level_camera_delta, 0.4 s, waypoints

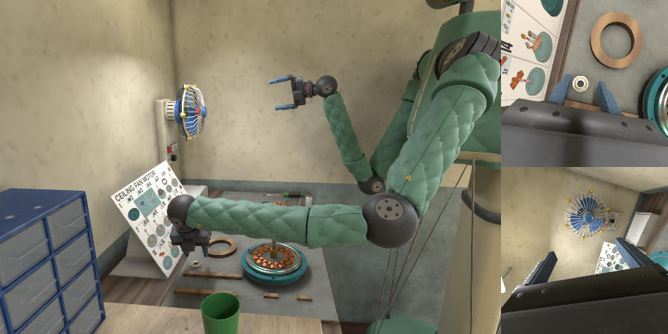R 103 56 1300, -97 17 19, 23 90 37, 110. L -173 520 847, 4 89 46, 100 -1 -6, 50. Base. Camera 1403, 0 27 96, 100 0 0

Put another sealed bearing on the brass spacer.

R500500500 L496535497500498501500 B500500500
